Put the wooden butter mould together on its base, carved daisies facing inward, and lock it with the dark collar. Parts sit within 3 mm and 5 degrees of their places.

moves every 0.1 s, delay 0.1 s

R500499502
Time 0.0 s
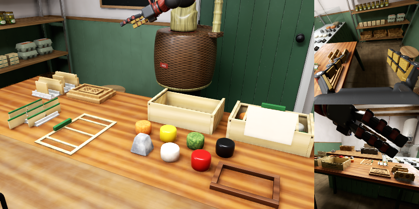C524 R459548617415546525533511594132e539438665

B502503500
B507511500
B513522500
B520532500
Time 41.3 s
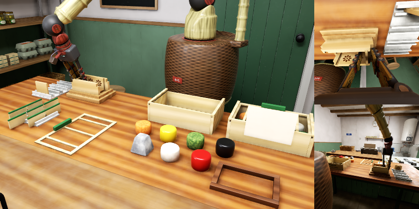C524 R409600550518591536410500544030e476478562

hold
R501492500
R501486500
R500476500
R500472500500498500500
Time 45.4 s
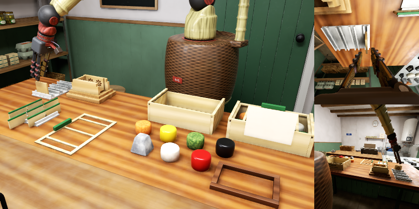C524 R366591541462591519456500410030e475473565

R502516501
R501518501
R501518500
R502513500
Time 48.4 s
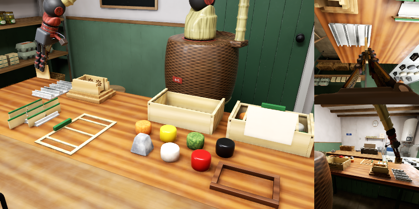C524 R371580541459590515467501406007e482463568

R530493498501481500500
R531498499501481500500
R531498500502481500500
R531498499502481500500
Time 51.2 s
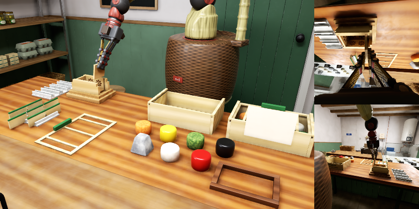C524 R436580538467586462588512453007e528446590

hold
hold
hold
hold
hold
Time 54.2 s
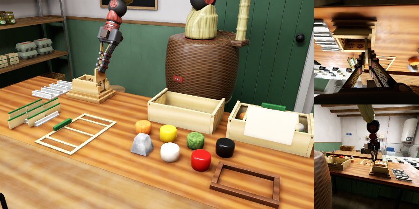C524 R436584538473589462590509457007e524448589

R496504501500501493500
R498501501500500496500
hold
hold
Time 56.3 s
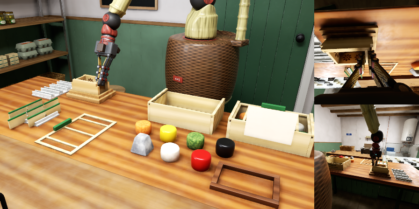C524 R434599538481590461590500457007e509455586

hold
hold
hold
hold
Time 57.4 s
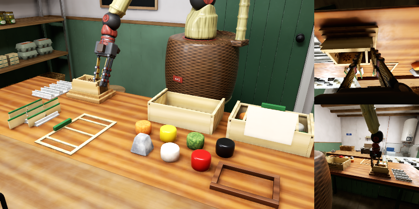C524 R434599538481590461590500457030e509455586

R501475499500499500540
R504470497500499500540
R508473492500498500540
R514482486500495500540
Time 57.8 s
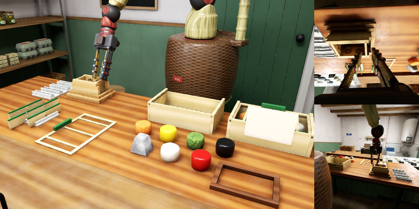C524 R434589538481590460590501457038e512449586

R520491477501492500540
R526496470501490499540
R532498463501489499540
R536499459501487499540
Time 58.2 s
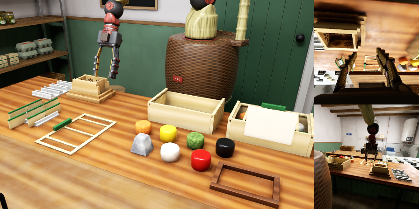C524 R443586527486590460595501468072e516445584

R538498457501486500540
R538498457501486500540
R538498457501486499536
R538499457501485499500
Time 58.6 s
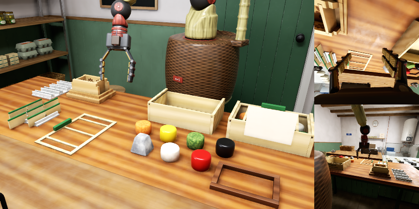C524 R459587509494592460599501487108e519444577

R537499457501485499500
R537498457501486499500
R537498457500486500500
R538498457500486500500
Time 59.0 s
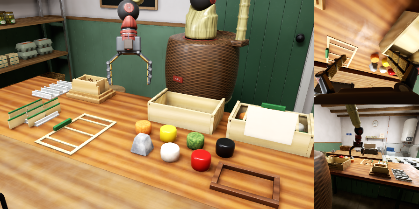C524 R475587490502593463600501508130e521444567

R537498457500486500500
R537498458501486499500
R537498458501486499500
R536498457500486500500
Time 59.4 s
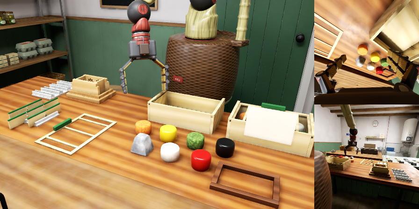C524 R491587472509594466596501528130e524446557

R537498457500486500500
R537498457500486500500
R536498458501486500500
R536498458501486500500
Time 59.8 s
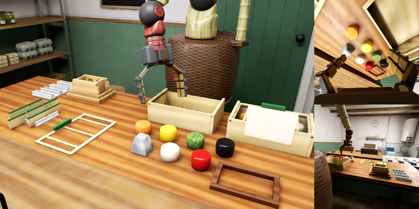C524 R506587453515594470588501547130e528449545

R536498457500486500500
R537498457500486500500
R537498458500486501500
R537498458500486501500
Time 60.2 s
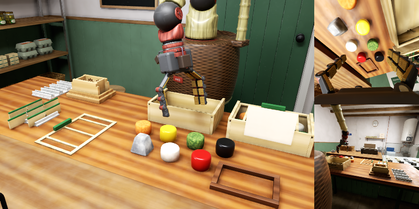C524 R522587434520595476577500564130e532455532

R536498458500486500500
R536498458500486500500
R536502458500486501500
R536506459500487501500
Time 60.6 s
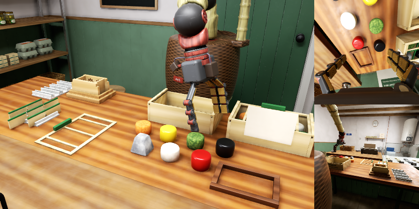C524 R537587416523596482562500579130e538464519

R534513461499487501500
R531519464499488501500
R526526471499490500500
R520529478499493500500
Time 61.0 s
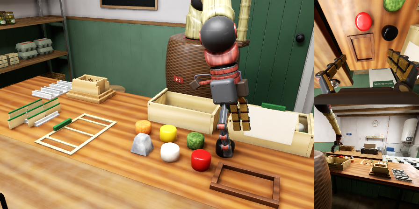C524 R551594399524596488546500589130e544480505

R512526487499496500500
R507520493498498500500
R502512498498499500500
R500507502
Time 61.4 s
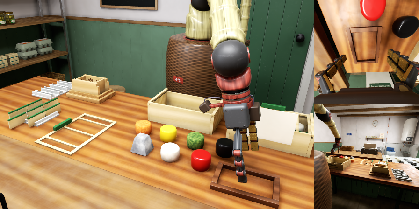C524 R557605393524596489541500591130e547494498

hold
R500500502
hold
hold
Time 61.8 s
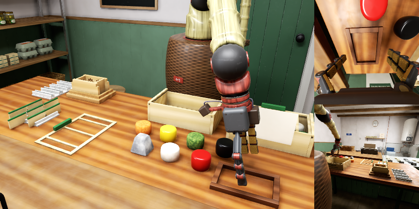C524 R556607393524596489541501591130e547496498

hold
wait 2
R500498503
R499497504
hold
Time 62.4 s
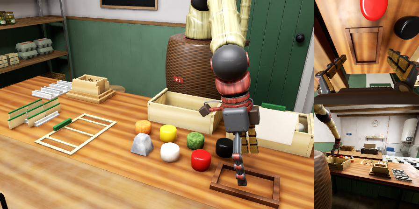C524 R556607393524596489541501591130e547496498

hold
hold
R500500499
R500503497499500499500
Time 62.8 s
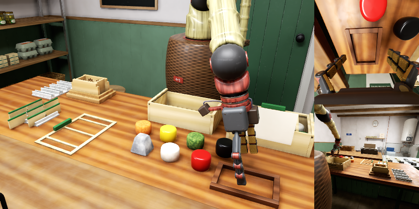C524 R556607393524596488541501591130e547496498

R500508499
R500511501
R500513502
R500513502
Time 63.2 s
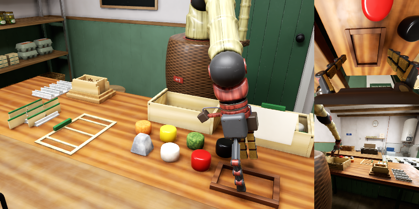C524 R556611392525596488541501591130e547499497

R500509502
R500504502
hold
hold
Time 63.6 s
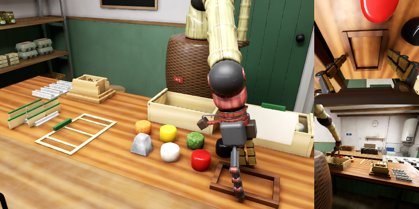C524 R556615392525596488541501591130e547503496

hold
R500498502500500500460
R500498502500500500460
R500498502500500500460
hold
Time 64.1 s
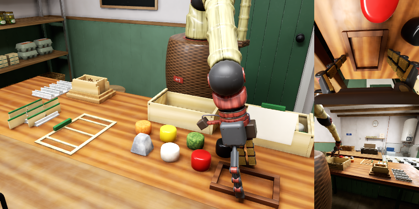C524 R556615392525596488541501591130e547503496

R501497502500500500460
R501497502500500500460
R500498502500500500460
R500498502500500500490
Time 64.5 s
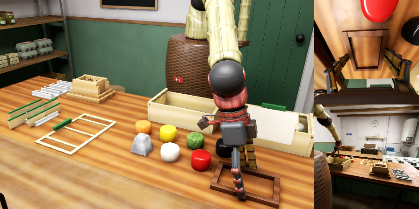C524 R556615392525596488541501591114e547503496

R500498502500500500490
R500498502500500500490
hold
hold
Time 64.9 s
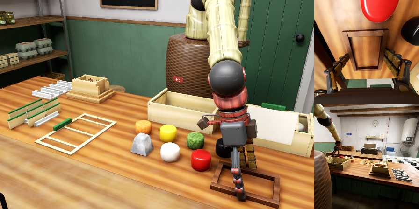C524 R556615392525596488541501591113e547503496

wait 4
R500492502
R500485502
R500471502
R500460502
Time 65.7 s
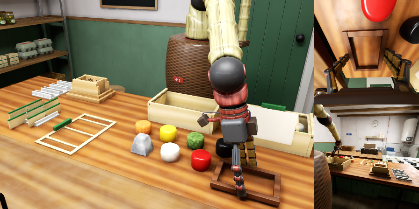C524 R556612392525596488541501591113e547502496

R499452503500501500500
R497453506500502500500
R492460511500505500500
R486470517500509500500
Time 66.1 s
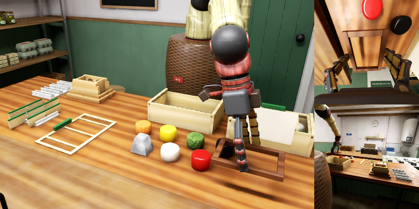C524 R555594393524596487543502590113e547488499

R479482525501514500500
R473491532501518500500
R468496538501522500500e488477523
R464497542500524500500e488477526
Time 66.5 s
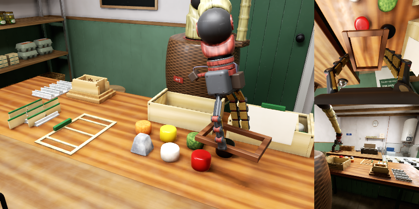C524 R546588404521596482562501578113e544473508

R462498545500525500500e488478527
R462497544501525500500
R463498544502525500500
R462499543501526500500
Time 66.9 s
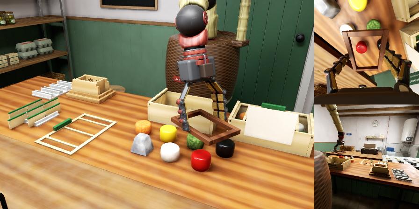C524 R530588422514596475586501550113e539461521

R462498544501526501500
R463498545501525501500
R463497544501525500500
R462498544501526500500
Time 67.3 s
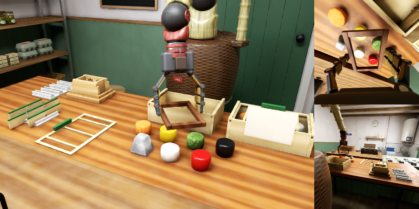C524 R514588440504596472599500515113e535452533

R461498544501526500500
R462498544501525501500
R462498544501525501500
R462499544501526501500
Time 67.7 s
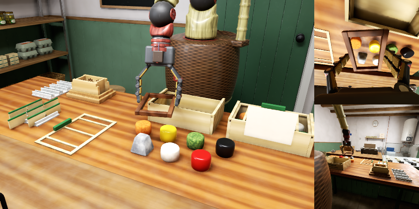C524 R498588458494596472597500478113e531446542

R461498544501526500500
R461498544501526500500
R461498544501526501500
R462498544501526501500
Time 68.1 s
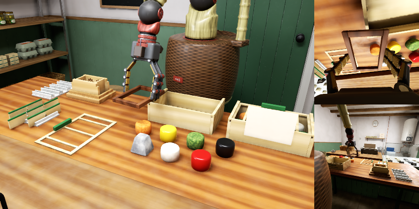C524 R481588476485596477582499443113e527442550

R462498544501526501500
R461498544501526501500
R461498545501526501500
R461497545501526501500
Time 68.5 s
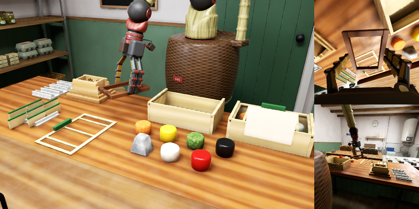C524 R466588494477596484555499416113e523441557

R461498544501526501500
R460498544501526501500
R461498545501526501500
R461497544501525501500
